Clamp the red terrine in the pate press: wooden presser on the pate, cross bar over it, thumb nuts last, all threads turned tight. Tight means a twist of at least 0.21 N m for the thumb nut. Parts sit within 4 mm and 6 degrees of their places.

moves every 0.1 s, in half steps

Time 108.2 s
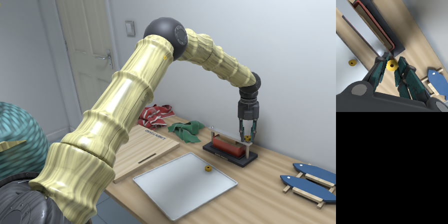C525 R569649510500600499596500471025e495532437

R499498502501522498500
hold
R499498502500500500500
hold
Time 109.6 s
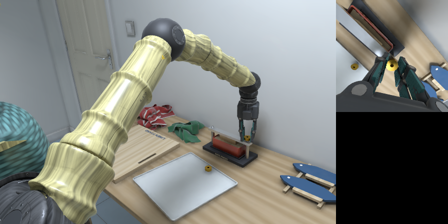C525 R569649510500600499594500466026e494533438

R500500500500454500500e535488473
R498500501500414500500
R500498500502394501500
R498498499499390502500e548492464
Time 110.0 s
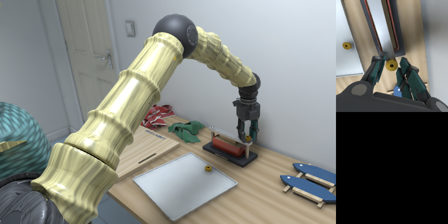C525 R569649510501600500598500518036e501531432

R498498499499390502500
R500500500499390502500
R500500500499396502500
R500500500500404500500
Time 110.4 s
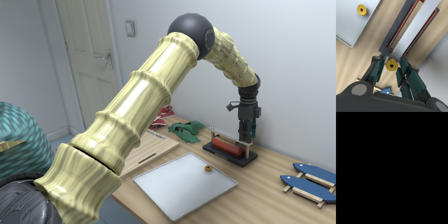C525 R569648510500600499548500588036e511530425

R500500500502404501500
R498500499499396502500
R501500498499390502500
R500500500499390502500
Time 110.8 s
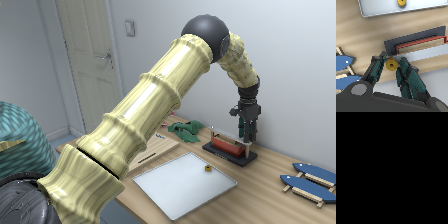C525 R569648510500600500472500596036e519531419

R500500500499390502500
R498500499500390500500
R498500499500390500500
R498498499499390502500
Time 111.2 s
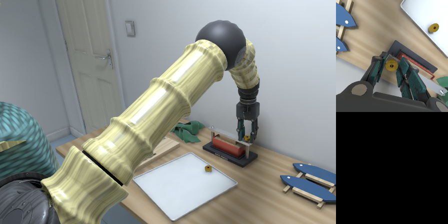C525 R569648510501600500416501554036e527534413

R499500502499388502500e542528468
R502502501499388502500
R500500500501390502500
R498498499501390502500
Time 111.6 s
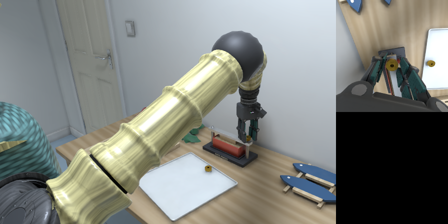C525 R569648510500600500403500474036e535540407

R498498499500406500500
R500500500500434500500
R498502501500456500500e515516490
R498500499500464500500
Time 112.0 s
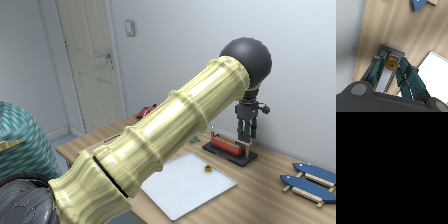C525 R569648510500600500430500428036e539544404

R500500500500464500500
R500498500500464500500
R499500502500464500500
R500500500500464500500
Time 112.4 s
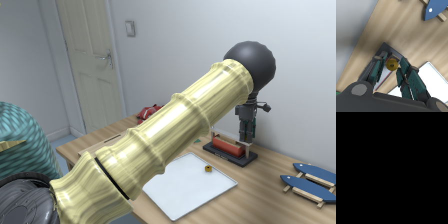C525 R569648510500600500455500411036e541545403

R498500499500464500500
R498500499500464500500
R500500500500464500500
R500500500500464500500
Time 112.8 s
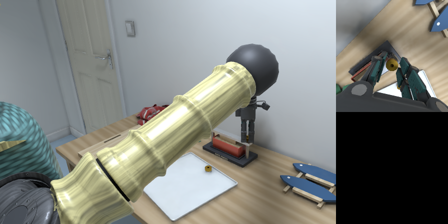C525 R569648510500600500481500402036e542547402

R500498500499450502500e513518489
R498498499499422502500
R500500500500420500500
R500500500500454500500
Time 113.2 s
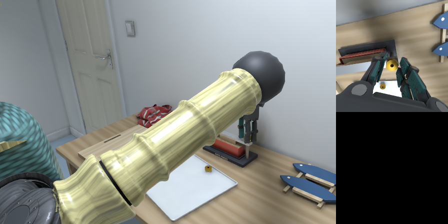C525 R569648510500600500530500405036e545551400

R498498499500506500484
R500500500500560500500e492490506
R500500500500596500500
R500500500501608498500
